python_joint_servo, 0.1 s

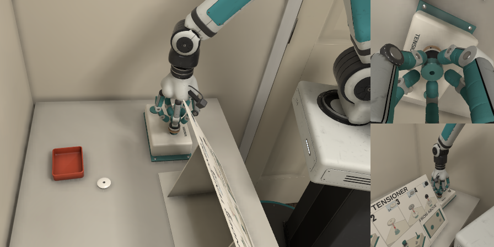R joints 1 21 121 0 38 14, 501 -3 897, 0 0 -100, 97 -25 0, 35, tips 0 -25 147, 24 -8 147, 15 21 147, -15 21 147, -25 -8 147. Torso joints 660. Base. Camera 485 765 1550, -1 -75 -66, -99 -9 12
arm.servo_j([0.012, 0.361, 2.117, 0.009, 0.665, 0.236])
arm.gripper.move(0.035)
arm.move_thumb(0.000, -0.025, 0.147)
arm.move_index(0.024, -0.008, 0.147)
arm.move_middle(0.015, 0.021, 0.147)
arm.move_ring(-0.015, 0.021, 0.147)
arm.move_little(-0.025, -0.008, 0.147)
torso.move(0.660)
base.move(0.000, 0.000, 0.000)

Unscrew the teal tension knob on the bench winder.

arm.servo_j([0.010, 0.361, 2.117, 0.007, 0.667, 0.231])
arm.gripper.move(0.026)
arm.move_thumb(0.000, -0.020, 0.147)
arm.move_index(0.018, -0.006, 0.147)
arm.move_middle(0.012, 0.017, 0.147)
arm.move_ring(-0.012, 0.017, 0.147)
arm.move_little(-0.020, -0.006, 0.147)
